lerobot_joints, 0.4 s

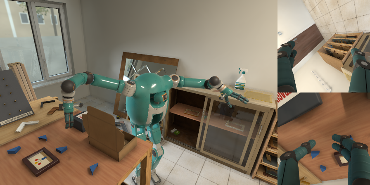R joints 89 128 -82 81 101 -95 -30, 204 -722 98, -4 -14 -99, 100 5 -5, 38, tips 0 -28 145, 12 27 147, -12 27 147. L joints 67 71 -31 112 41 -103 35, 559 393 130, 65 44 -62, -75 21 -63, 126, tips 0 75 145, 12 -74 147, -12 -74 147. Torso joints 478. Base. Camera 1111 -770 637, -80 47 -38, 50 87 2
{"right_j1.pos": 88.6, "right_j2.pos": 128.2, "right_j3.pos": -82.3, "right_j4.pos": 81.1, "right_j5.pos": 100.8, "right_j6.pos": -94.7, "right_j7.pos": -30.0, "right_grip.pos": 30, "right_thumb_x.pos": 0.0, "right_thumb_y.pos": -27.9, "right_thumb_z.pos": 145.3, "right_index_x.pos": 11.5, "right_index_y.pos": 27.1, "right_index_z.pos": 146.8, "right_middle_x.pos": -11.5, "right_middle_y.pos": 27.1, "right_middle_z.pos": 146.8, "left_j1.pos": 66.7, "left_j2.pos": 71.0, "left_j3.pos": -30.7, "left_j4.pos": 112.3, "left_j5.pos": 41.1, "left_j6.pos": -103.5, "left_j7.pos": 34.9, "left_grip.pos": 100, "left_thumb_x.pos": 0.0, "left_thumb_y.pos": 75.1, "left_thumb_z.pos": 145.4, "left_index_x.pos": 11.5, "left_index_y.pos": -74.1, "left_index_z.pos": 146.5, "left_middle_x.pos": -11.5, "left_middle_y.pos": -74.1, "left_middle_z.pos": 146.5, "t1.pos": 478.1, "forward.pos": 0.0, "left.pos": 0.0, "turn_left.pos": 0.0}

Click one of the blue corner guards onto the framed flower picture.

{"right_j1.pos": 85.1, "right_j2.pos": 107.8, "right_j3.pos": -84.7, "right_j4.pos": 56.0, "right_j5.pos": 99.7, "right_j6.pos": -88.9, "right_j7.pos": -23.4, "right_grip.pos": 30, "right_thumb_x.pos": 0.0, "right_thumb_y.pos": -27.9, "right_thumb_z.pos": 146.1, "right_index_x.pos": 11.5, "right_index_y.pos": 26.9, "right_index_z.pos": 147.0, "right_middle_x.pos": -11.5, "right_middle_y.pos": 26.9, "right_middle_z.pos": 147.0, "left_j1.pos": 66.8, "left_j2.pos": 71.0, "left_j3.pos": -30.7, "left_j4.pos": 112.2, "left_j5.pos": 41.0, "left_j6.pos": -103.5, "left_j7.pos": 34.9, "left_grip.pos": 100, "left_thumb_x.pos": 0.0, "left_thumb_y.pos": 75.1, "left_thumb_z.pos": 145.4, "left_index_x.pos": 11.5, "left_index_y.pos": -74.1, "left_index_z.pos": 146.5, "left_middle_x.pos": -11.5, "left_middle_y.pos": -74.1, "left_middle_z.pos": 146.5, "t1.pos": 478.1, "forward.pos": -0.1, "left.pos": 0.0, "turn_left.pos": 0.0}
